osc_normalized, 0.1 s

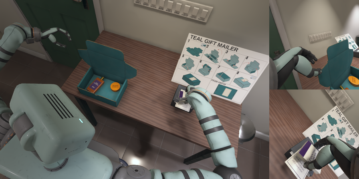R 562 -338 921, 1 -1 -100, 99 11 1, 51, tips 13 7 104, 17 71 105, 3 71 105. L 536 306 1072, 10 -68 -73, -93 21 -32, 26, tips 12 -20 104, 18 -58 105, 3 -58 105. Base. Camera 91 -223 1686, 46 17 -87, 38 -93 2

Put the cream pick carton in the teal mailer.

[-0.058, 0.133, 0.007, -0.004, 0.003, -0.007, 0.10, 0.000, 0.000, 0.000, 0.000, 0.000, 0.000, 0.000, 0.000, 0.000, 0.026, -0.034, 0.038, -0.026, 0.062, 0.064, 0.36, 0.000, 0.000, 0.000, 0.000, 0.000, 0.000, 0.000, 0.000, 0.000, 0.000, 0.000, 0.000]
